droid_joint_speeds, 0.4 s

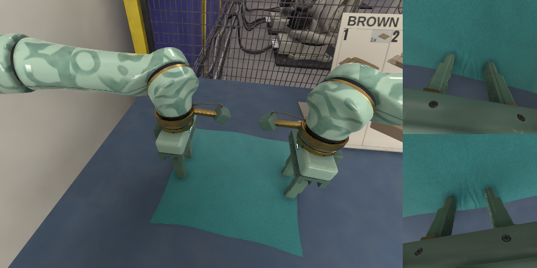R joints 129 32 -112 111 -102 84 -41, 518 -115 14, 0 6 -100, 100 1 0, 43. L joints 121 34 -102 111 -112 94 -43, 519 113 14, 1 -6 -100, -100 -1 -1, 44. Torso joints 123. Base. Head 12 44. Camera 254 17 375, 70 15 -70, 21 -98 0

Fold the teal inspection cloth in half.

[0.00, -0.01, 0.00, 0.00, -0.01, 0.00, 0.01, 0.66, 0.00, 0.00, 0.00, -0.01, 0.00, 0.00, 0.00, 0.65, 0.000, 0.000, 0.000, 0.000, 0.00, 0.00]
